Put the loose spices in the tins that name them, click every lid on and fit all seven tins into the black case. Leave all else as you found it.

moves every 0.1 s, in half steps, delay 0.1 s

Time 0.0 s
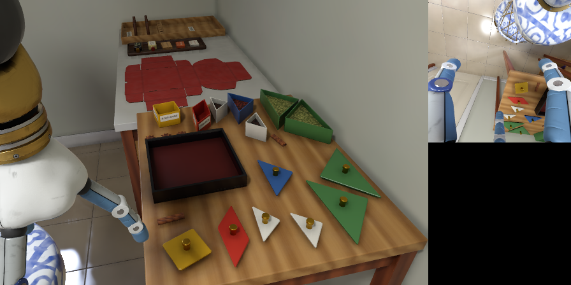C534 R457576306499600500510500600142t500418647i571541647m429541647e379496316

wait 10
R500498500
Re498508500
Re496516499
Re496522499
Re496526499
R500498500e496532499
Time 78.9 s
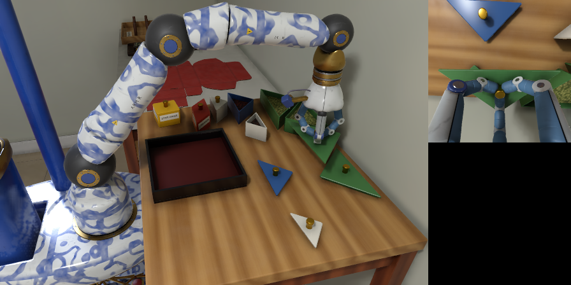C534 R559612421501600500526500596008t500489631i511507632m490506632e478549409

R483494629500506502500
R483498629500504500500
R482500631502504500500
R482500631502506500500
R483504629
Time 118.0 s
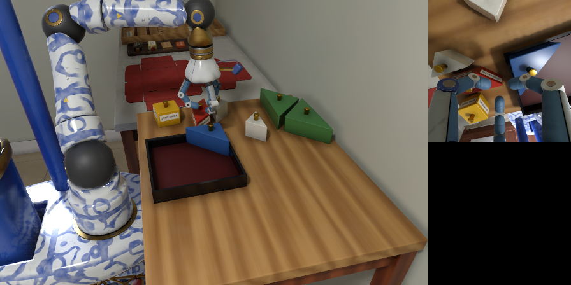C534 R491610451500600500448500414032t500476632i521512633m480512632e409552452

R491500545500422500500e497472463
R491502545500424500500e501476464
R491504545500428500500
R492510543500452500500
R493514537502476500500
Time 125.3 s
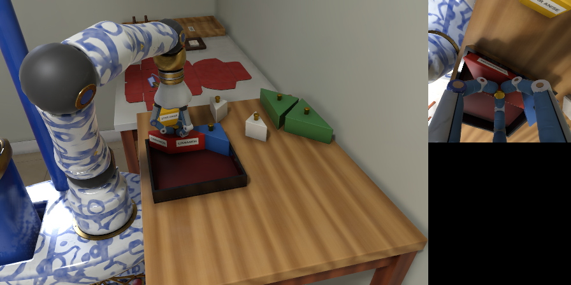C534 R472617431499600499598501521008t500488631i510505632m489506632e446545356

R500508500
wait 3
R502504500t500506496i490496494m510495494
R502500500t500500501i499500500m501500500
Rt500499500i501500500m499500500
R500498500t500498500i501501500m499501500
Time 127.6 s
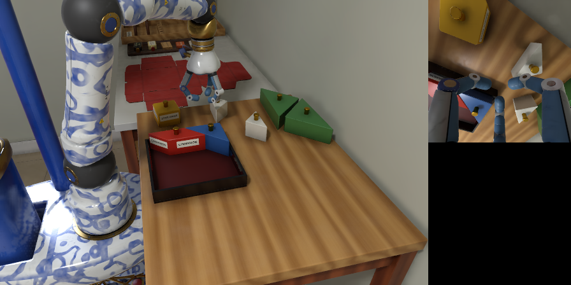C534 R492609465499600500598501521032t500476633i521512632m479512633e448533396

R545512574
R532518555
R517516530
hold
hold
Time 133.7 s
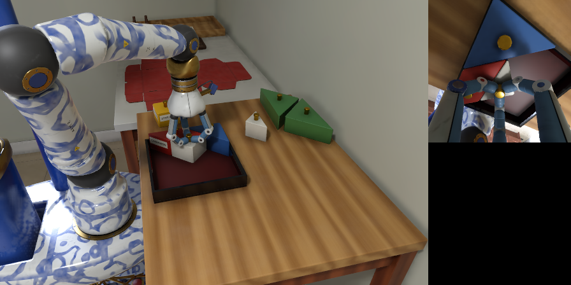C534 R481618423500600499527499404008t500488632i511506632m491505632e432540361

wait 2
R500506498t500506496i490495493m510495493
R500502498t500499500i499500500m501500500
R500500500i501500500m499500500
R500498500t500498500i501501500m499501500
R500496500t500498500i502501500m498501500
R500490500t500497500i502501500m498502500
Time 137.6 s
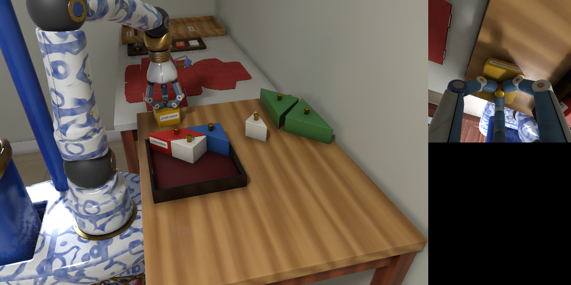C534 R460619473500600500514500401010t500487633i511507633m489506633e431531402

Rt500513490i482490484m518490484
hold
R500496498t500512491
R504480493
R509460483500498500500
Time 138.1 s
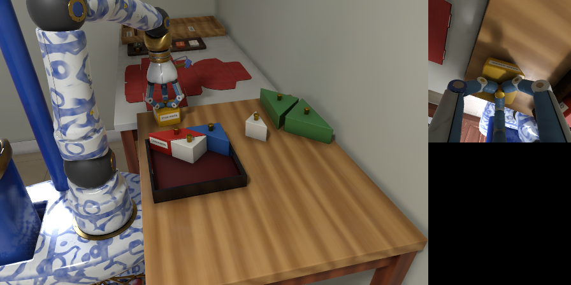C534 R460619473500600500514500401007t500488632i510506632m490506632e431531402

R524442462500490500500
R538430442500482500500
R544428429500476500500e512506431
R548430424500468500500e513510433
R550436420498464500500e510512441
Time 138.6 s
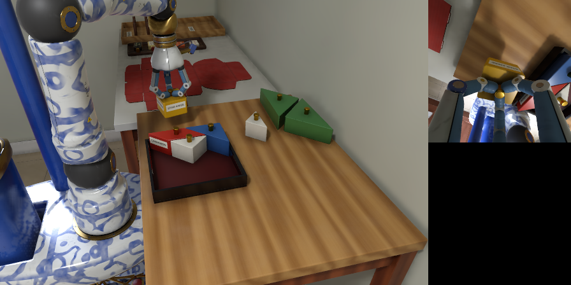C534 R468604462500600501526501403007t500488632i510506632m490506632e433531389

R553440417498464500500e508512447
R555452415498466500500e510514447
R557468409498466500500e512516449
R559494408498464498500e512518447
R559518408498466498500e512520447
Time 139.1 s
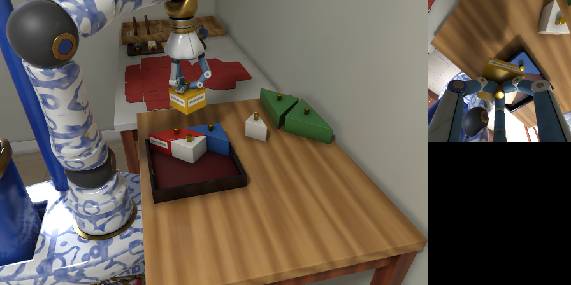C534 R482590440499600501555501417007t500488632i510506632m490506632e436535373

R556540411498472500500e512522451
R550554420498480500500e510522457
R536552444e508516471
R521540465498496498500e503510482
R511522484e501504494
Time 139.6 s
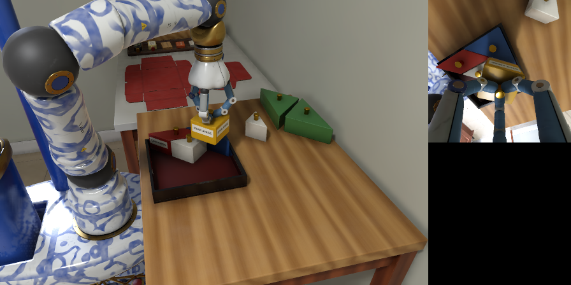C534 R496600419499600501572502431007t500488632i510506632m490506632e439541361

hold
hold
hold
hold
R494504499498502500500
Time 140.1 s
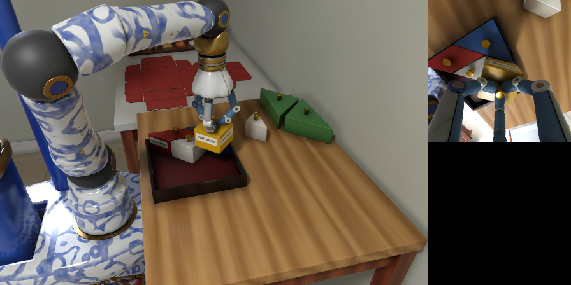C534 R497603417500600501573500431007t500488632i510506632m490506632e439541360

R490508498
R493514496500502500500
R498520500i481491484
R499522504
R499522506e506500499
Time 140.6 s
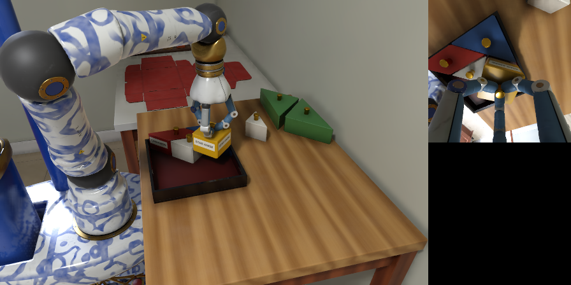C534 R496607416500600500572500430007t500488632i510506632m490506632e438541359

R499520504e507502497
R500520502e504502501
R498522502e502500500
R500522500e504500501
R500522500e504500501
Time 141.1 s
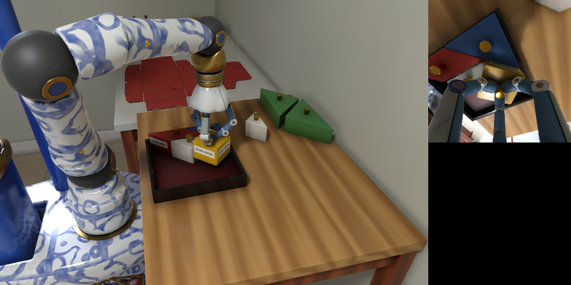C534 R495613417500600500572500430007t500488632i510506632m490506632e439542359

R500520500e502500502
R500520500e502500502
R500520500e504500503
R500512500e504500501
hold
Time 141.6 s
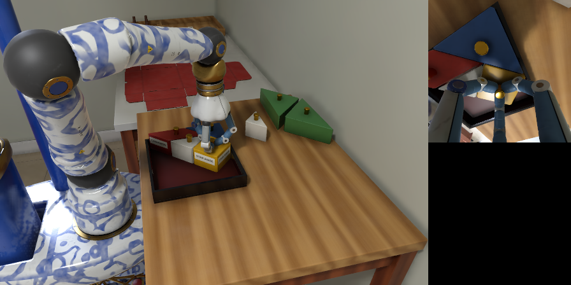C534 R495618417500600500572500430008t500488632i510506632m490506632e440541360

hold
R500506500t500509494i485493489m514492490
R500502500t500503498i494497497m505497497
R500500500t500499500i500500501m500500501
R500500500t500499500i501501500m499501500
R500498500t500498500i502501500m498501500
R500492500t500498500i502501500m498502500
R500476500t500494500i505503500m495503500
R502462502t500489501i510506500m491506500
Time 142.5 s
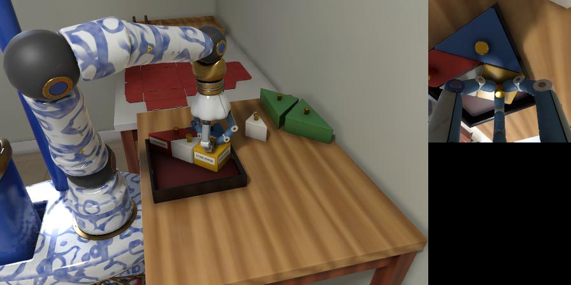C534 R495616417500600500572500430014t500485632i513507633m487507632e440541360

R510464512500502500500t500490500m491505500e506496513
R524476525500506500500t500496500i505503500m495503500e516488532
R541488543500522500500e522474565
R552494555500538500500e520466598
R557498562500548500500e516468615
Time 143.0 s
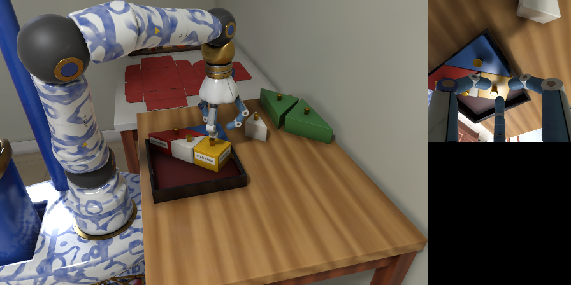C534 R502610424499600500563500423033t500476632i521512632m479512632e442538367

R557498562500552498500e522478606
R557496560501554496500e552500559
R557496560500554498500e577518521
R559502561502552498500
R559506565502546498500
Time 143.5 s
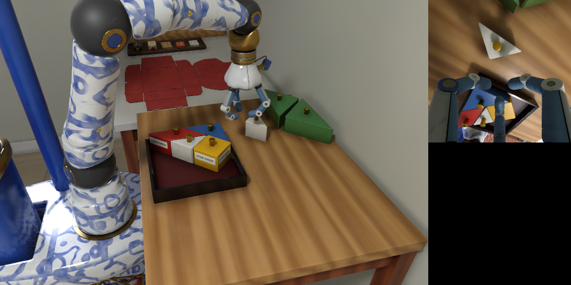C534 R517609440499600500520500402032t500476632i521512632m479512632e454536388

R548512554500530498500
R535518538500514500500
R519514520
R507508507
R500502502500500498500
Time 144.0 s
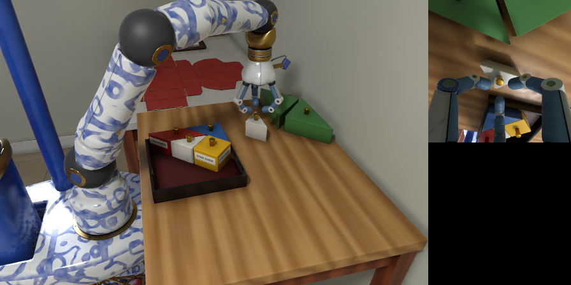C534 R526612451499600500501500400032t500476632i521512632m479512632e470543393

R500500500
hold
hold
R500512500t500505500i496498500m504498500
R502524500
R502530500t500505500i496498500m504498500
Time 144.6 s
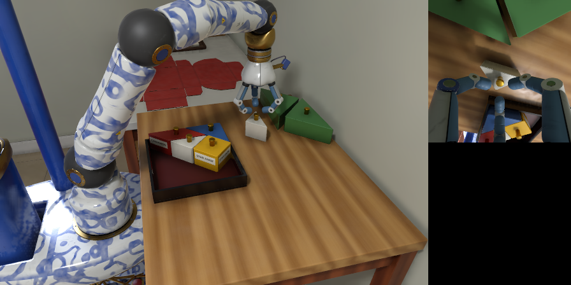C534 R526613451500600500501500400031t500477632i521512632m480512632e470543393

R500530500t500503500i496498500m504498500
R500522500t500503500i496498500m504498500
R500510500t500503500i496497500m504498500
R500504500t500504500i496497500m504497500
Rt500504500i496497500m504497500
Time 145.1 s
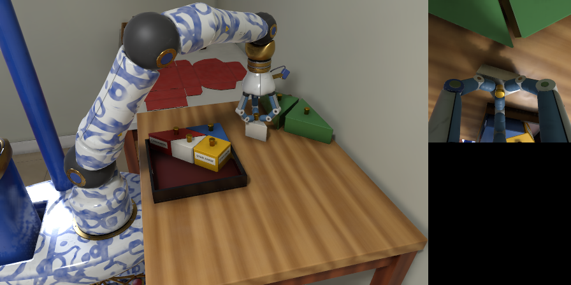C534 R526620451500600500501500400017t500483633i514508633m486509632e472544392

Rt500504500i496498500m504497500
Rt500504500i498499500m500501500
Rt500502498i496498497m504498497
Rt500507494i489494491m511494491
R498496498t500509492i486492488m514491488
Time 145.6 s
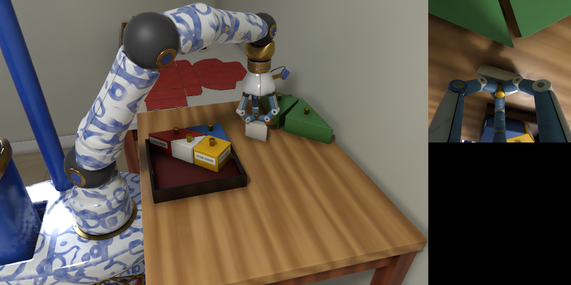C534 R526620451500600500501500400010t500488632i511506633m488507632e472544392

R497482493t500508494i487493490m513493490
R493466484
R483450462
R474438438500498500500i487493490m513492490
R467436420t500509493i485492488m515491488
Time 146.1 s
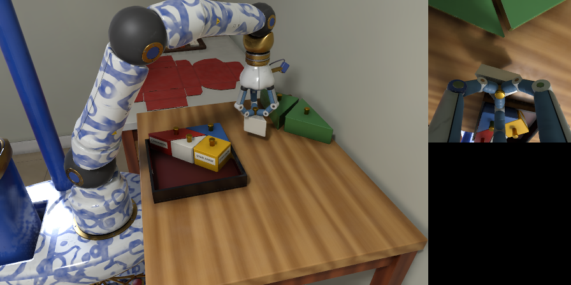C534 R524611445500600500501500400008t500488631i510506632m489506631e467541390

R465442410500498500500t500511492i483491486m517491486e398462500
R462458405m517490486e389464527
R459476406498496502500e385470587
R459492406e398486645
R461498409498498500500
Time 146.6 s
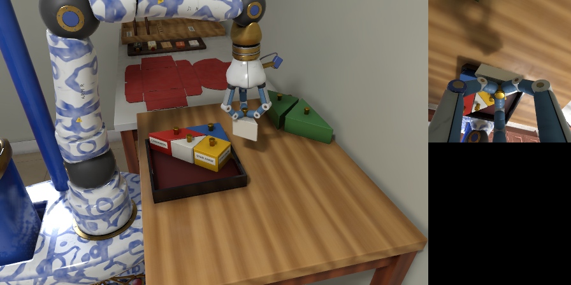C534 R515601421500600501504501400008t500488631i510506632m489506632e439531397

R470508425
R479512449
R489510473
hold
hold
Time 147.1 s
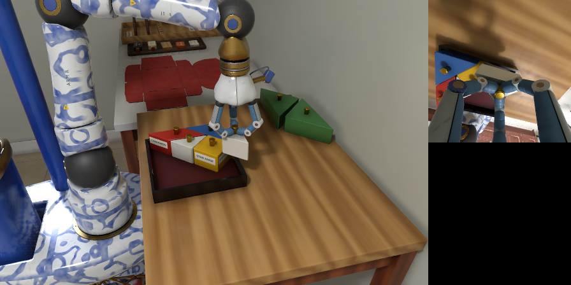C534 R509603407500600501504501400008t500488631i510506632m489506632e428532416

hold
R494502499498502502500
R490506498498504502500
R492512500
R496520499
R498522502
